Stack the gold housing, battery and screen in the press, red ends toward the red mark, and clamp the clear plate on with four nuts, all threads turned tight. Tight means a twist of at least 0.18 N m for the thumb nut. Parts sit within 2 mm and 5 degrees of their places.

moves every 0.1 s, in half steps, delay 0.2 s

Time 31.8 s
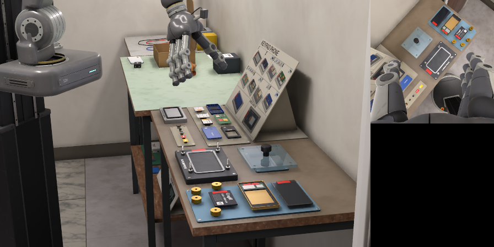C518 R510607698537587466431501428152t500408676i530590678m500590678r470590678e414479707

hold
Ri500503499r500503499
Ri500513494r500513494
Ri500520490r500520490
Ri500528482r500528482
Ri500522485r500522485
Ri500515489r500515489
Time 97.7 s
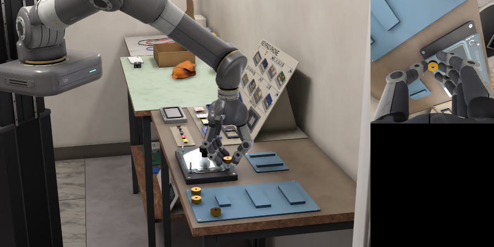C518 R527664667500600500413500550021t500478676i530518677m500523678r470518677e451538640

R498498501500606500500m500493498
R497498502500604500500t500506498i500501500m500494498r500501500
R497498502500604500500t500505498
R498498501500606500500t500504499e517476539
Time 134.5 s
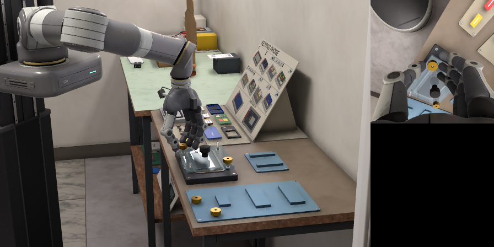C518 R494664697500600501571500571030t500472676i530525678m500526678r470525678e437563623

R500500500497468499500
hold
hold
R500500500500502500500t500505500i500495500m500494500r500495500
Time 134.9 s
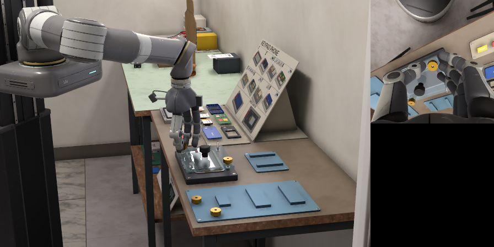C518 R494664697500600500534500594030t500472676i530525678m500526678r470525678e436569621

R500500500500504500500
R500500500500506500500
R500500500500510500500t500501500i500501500m500499499r500500499
R499500498500524500500t500504498i500499499m500497498r500499499e501496502
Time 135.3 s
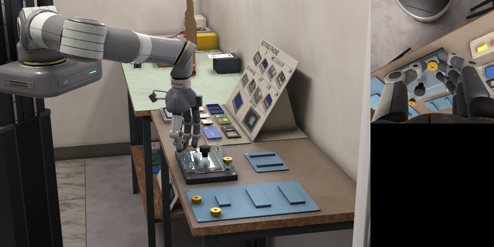C518 R494664697500600500536500593024t500476676i530521678m500523679r470521678e436569621

R499500498500544500500t500509496i500497498m500494497r500497498
R500500500500572500500t500510496m500493498r500496499e506474506
R499498503502592499500t500510497i500496499m500491498r500495499
R499498503502600499500e507458510
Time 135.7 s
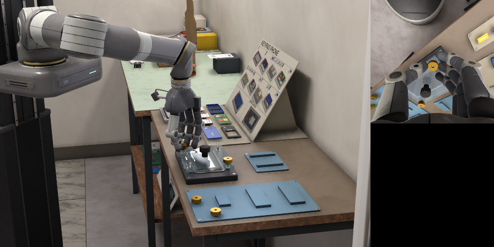C518 R494664697500600500559500581022t500478675i530519677m500523678r470519677e437567622

R501498502500602500500
R501498502500602500500i500498500m500489497e510458515
R501500502500604500500r500499500
R501500502500602500500m500490497e510462515
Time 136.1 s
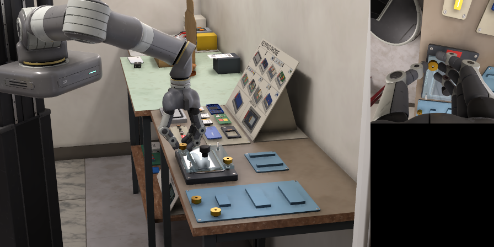C518 R494664697500600500598500517021t500478675i530516676m500523679r470515676e439557624

R502498499500602500500t500508497
R502498499502602499500m500491498r500501501e508460519
R502500499500604500500t500507498i500501501
R502500499500604500500t500506498e510460522
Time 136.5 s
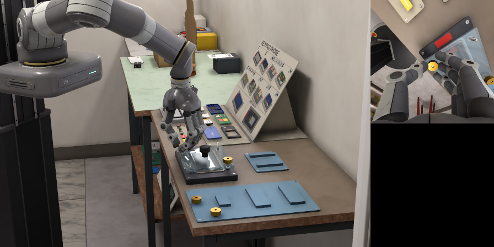C518 R494664698500600500582500443021t500478675i530515676m500523678r470514676e441548628

R502500499500602500500r500501500
R500500500500602500500t500505498i500501500m500493498e509462525
R500500500500602500500i500501500m500494498r500501500
R500500500500602500500t500504499r500501500e509462528
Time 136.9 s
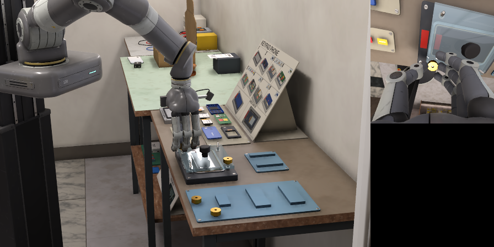C518 R494664698500600500517500401021t500478675i530516677m500523679r470516677e444539634

R501498497500606500500t500505499m500493498
R499498498500608500500
R500500500500606500500t500506498e510460537
R500500500500606500500t500507498m500493498r500499500
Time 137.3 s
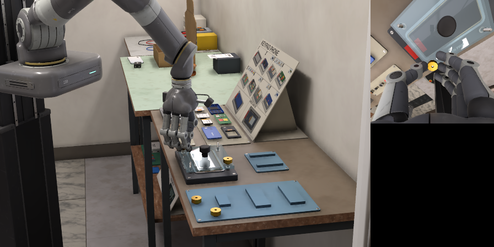C518 R494664698500600500441500419022t500477676i530517677m500523679r470517677e446530641

R499500498500608500500t500506498e511464541
R499500498500608500500
R499500498500608500500t500505498r500501500
R499500498500608500500e511468548
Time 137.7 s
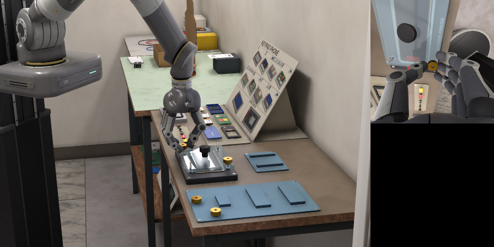C518 R494664697500600500401500489022t500477676i530517677m500523679r470516677e449522650

R498498501500606500500
R498498501500606500500
R500500500500608500500t500506498r500499500
R500500500500608500500t500507498i500499500e509478549
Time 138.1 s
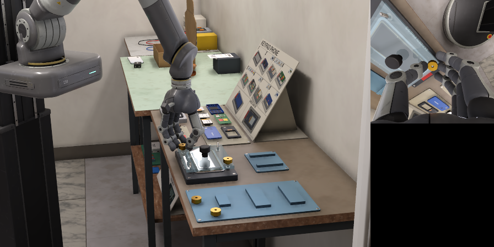C518 R494664697500600500424500565022t500477676i530517677m500523679r470517677e451514661

R498498501500606500500m500492498
R498498501500606500500
R498500501500608500500t500506498
R498500501501608502500i500501500m500493498
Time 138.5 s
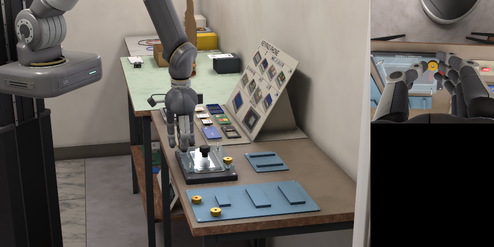C518 R494664697501600500497500600022t500477676i530516677m500523679r470516677e453508672

R500498500501606502500t500505498m500494498r500501500
R500500500500588500500
R498500501498548501500t500504499
Rt500506498m500493498
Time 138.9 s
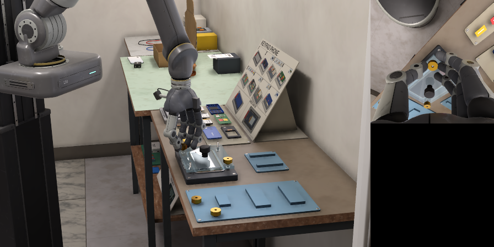C518 R494664697500600500570499571022t500477676i530517677m500523679r470516677e455505683

R500498500500500500500t500507498i500499500m500492498r500499500
hold
Rt500504499m500495499
Rt500501500i500501500m500499500r500501500
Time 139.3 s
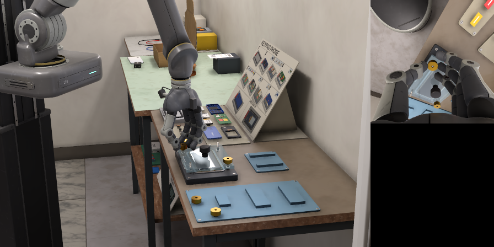C518 R494664697500600500579500562022t500477676i530517677m500523679r470517677e455505686

Rt500498500i500502500m500501500r500502500
Rt500497500i500504500m500502500r500504500
Rt500496499i500505500m500504499r500505500
Rt500494499i500508500m500506499r500508500
Rt500495500i500508501m500504499r500508501
hold
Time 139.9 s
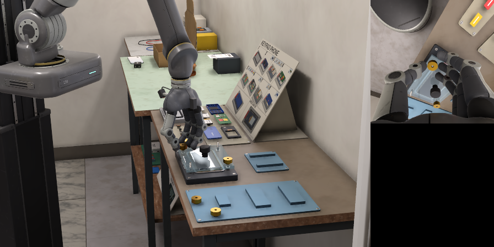C518 R494664697500600500578500562028t500474676i530520677m500526679r470520677e455505686

Ri500504501r500504501
hold
R500496500500498500500
R500486500500488500500
R501470497500472500500m500499500
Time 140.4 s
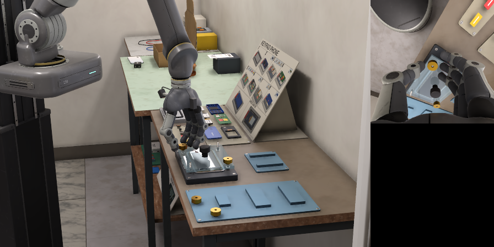C518 R494664697500600500578500562035t500470676i530528678m500529678r470528678e455505686

R499452488500450500500
R502452470500430500500
R505474443500414500500
R509494424501406502500
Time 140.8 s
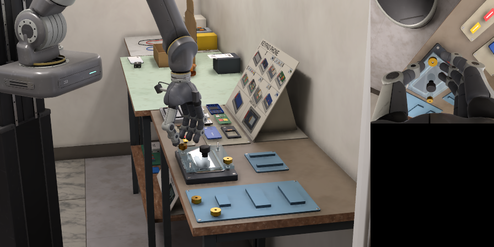C518 R494658696500600500563500578035t500470676i530528678m500529678r470528678e449501682

R511502416501404502500e469532400
R509502417500404500500e463536402
R509500417500402500500e460538409
R510500418500402500500e459540414
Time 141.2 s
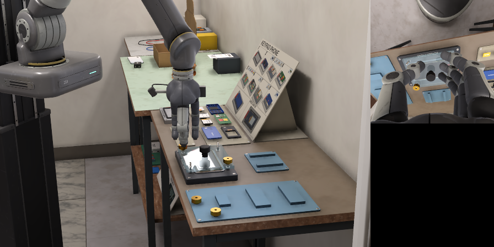C518 R496654681500600500498500600035t500470676i530528678m500528678r470528678e442504664

R509500420500406500500
R508500422499408498500
R508500422499408498500
R508502422500408500500e454558432
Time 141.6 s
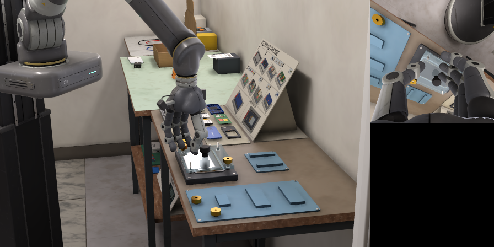C518 R498654663499600500431499573035t500470676i530528678m500528678r470528678e433513645

R510502421500408500500e454562435
R510500421500408500500e458562444
R509500424500408500500
R509502427499410498500
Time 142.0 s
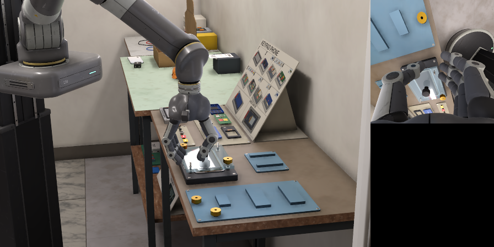C518 R500654646500600500401500510035t500470676i530528678m500528678r470528678e423526630

R509504427499412498500
R507506428500414500500e472566466
R506522441500430500500e480568470
R505548461499452498500
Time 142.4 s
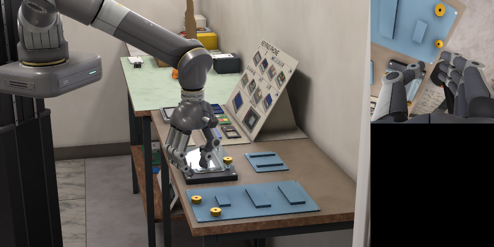C518 R502654629500600500417500444035t500470676i530528678m500528678r470528678e415539620

R504554481499474498500
R501540494
R500520500
R499508503
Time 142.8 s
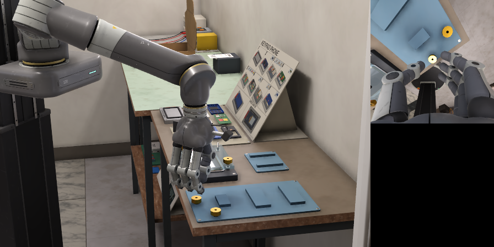C518 R503661620500600501444500417035t500470676i530528678m500528678r470528678e413553615

hold
hold
hold
hold
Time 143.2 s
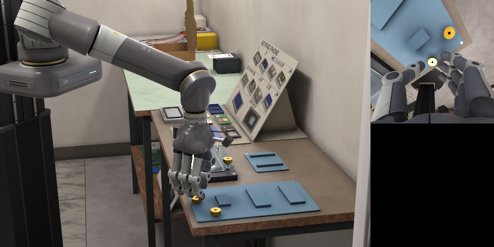C518 R503665619500600500445500416035t500470676i530528678m500528678r470528678e414554615

hold
R500508500
R497516499
R497524499
R500528500
R501524502
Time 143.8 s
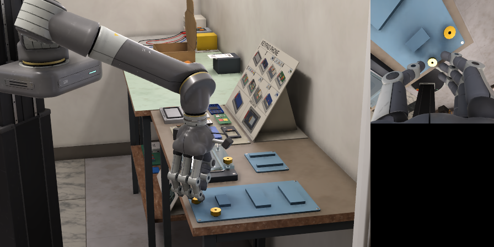C518 R502667619500600500445500416035t500470676i530528678m500528678r470528678e414555615

R498516501e501516497
hold
R499502498
hold
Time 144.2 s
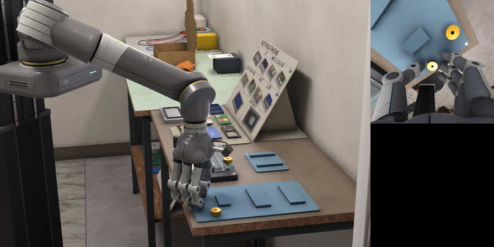C518 R502672620500600500445500416035t500470676i530528678m500528678r470528678e414558615

hold
Rt500504500i500496500m500496500r500496500
Rt500505500i500495500m500495500
Ri500495500m500495500r500495500
Rt500505500i500495500m500495500r500495500
Rt500505500i500496500m500495500r500495500
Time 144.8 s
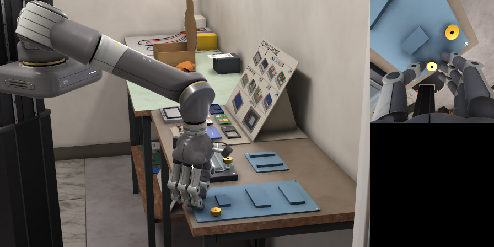C518 R502672619500600500445500416030t500472676i530525678m500526678r470526678e414559614

Rt500502500i500499500m500499500r500499500
Rt500504498i500499499m500498499r500500499
Rt500504498i500499499m500497498r500500499
Rt500506498i500497499m500495498r500498499
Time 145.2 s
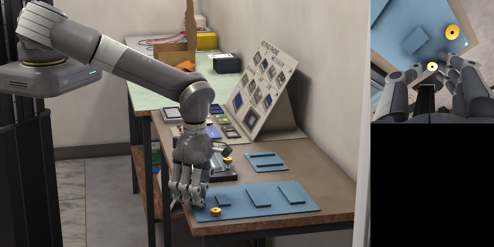C518 R502672619500600500445500416023t500476676i530521678m500523679r470521678e414559614

Rm500495499r500498500
R500498500t500504499
R500488500
R500474500500494500500m500494498
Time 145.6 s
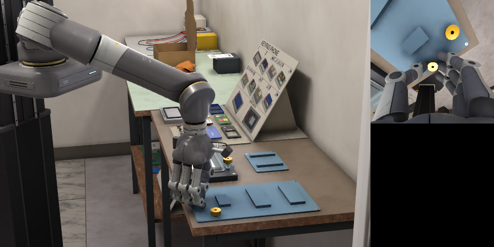C518 R502672619500600500445500416022t500478675i530519677m500523678r470520677e414559614

R500448500500474500500
R501430504500452500500
R499430513500430500500e479490497
R500442524500414500500e479506495
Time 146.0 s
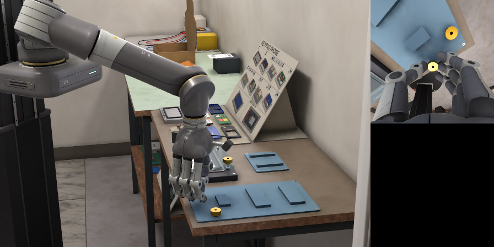C518 R502666619500600500453500412022t500478675i530518677m500523678r470519677e413555615

R498468537501406502500e488520493
R500490546501404502500e496528493
R500500550500404500500e500538493
R500500550500404500500e501538494
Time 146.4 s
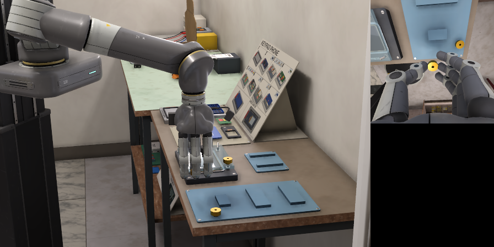C518 R502654625500600500513500401022t500478675i530518677m500523678r470519677e408555614

R497500550500404500500e504542495
R498502552500404500500e505540497
R500500550500404500500e505540497
R499500549500404500500e509540499
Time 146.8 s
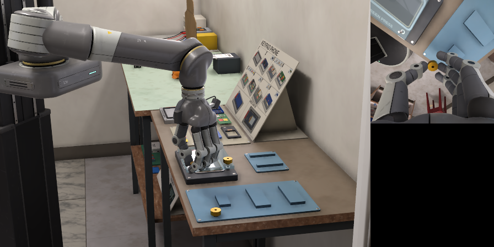C518 R502654634500600500570500429022t500478675i530518677m500523678r470519677e408564612

R499500549501406502500e516540502
R498502552499406503500
R498500552500404500500
R498500552500406500500e515548504
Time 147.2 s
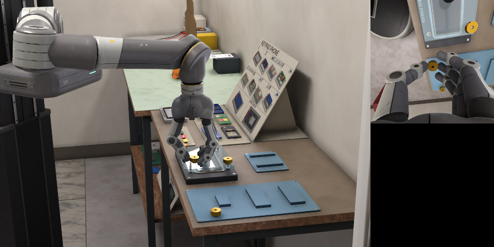C518 R502654647500600500600500504022t500478675i530518677m500523678r470519677e410573612

R498500544500412500500e516550506
R500504539500424500500e513538506
R499512527500450500500
R500518514500476500500
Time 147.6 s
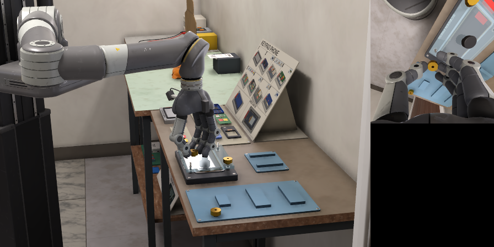C518 R501654657500600500573500568022t500478675i530518677m500523678r470519677e413582613

R499514503
hold
R500498500500500500500
hold
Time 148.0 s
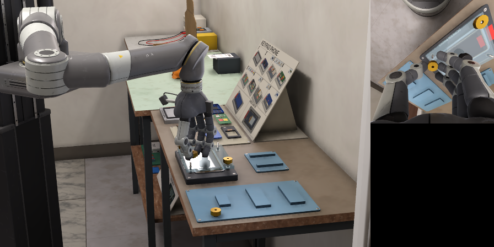C518 R501657661500600500554500584022t500478675i530518677m500523678r470519677e415587614

R500500500
hold
hold
hold
hold
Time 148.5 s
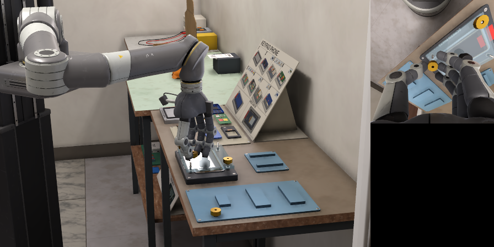C518 R501657661500600500554500584022t500478675i530518677m500523678r470519677e415587614

R495506503
R492512506
R491516504
R491516504
R495514503
R498512501e499516503
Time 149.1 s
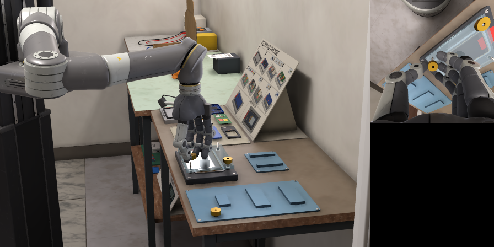C518 R500659662500600500554500584022t500478675i530518677m500523678r470519677e414588614

R500510500
R500510500
R500510500
R500510500
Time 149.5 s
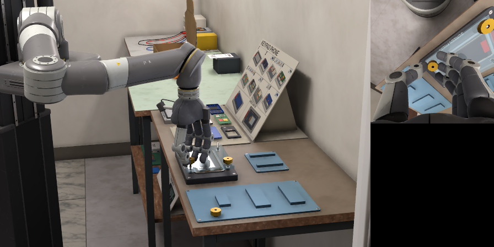C518 R499662662500600500554500584022t500478675i530518677m500523678r470519677e413591614

hold
hold
R500502500500524500500t500504499m500493498r500499500
R500502500500554500500t500508497i500497499m500491497r500497499e503480498
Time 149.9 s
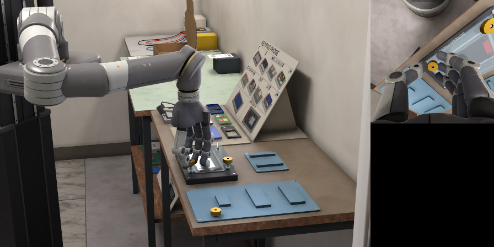C518 R499664662500600500554500584022t500478675i530518677m500523678r470519677e413592614

R498500501500578500500t500510497m500490497
R498502501500594500500i500497499r500497499e508460497
R500500500500602500500e505460497
R500500500500604500500
